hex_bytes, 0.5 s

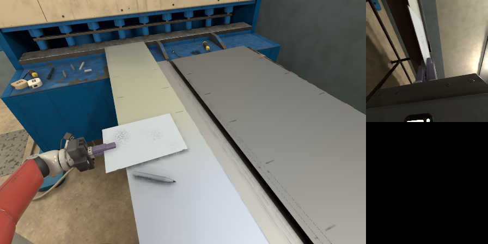R -250 494 431, 94 1 35, 0 -100 0, 1. Camera 506, -1 67 74, 100 2 0

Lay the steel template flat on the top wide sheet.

80CA8E7FC7D8801808FF8
